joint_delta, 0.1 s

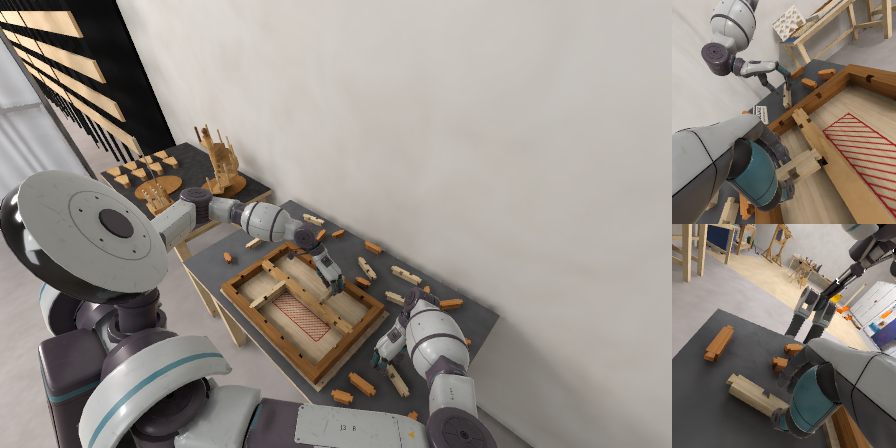R joints 99 55 -98 94 112 -92 -124, 573 -314 842, -1 0 -100, -95 33 1, 33, tips 22 31 153, 34 84 155, 9 85 155. L joints 101 43 -97 103 98 -43 -40, 656 39 872, 7 0 -100, -1 100 0, 19, tips 21 -38 153, 33 -77 154, 9 -77 154. Torso joints 480. Base. Camera 135 -567 1848, 53 57 -63, 69 -72 -6

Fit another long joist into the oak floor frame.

R497500500500498502500501t500500500i500500500m500499500 L498499501498504498492485t501483495i499508498m500509497 B500500500
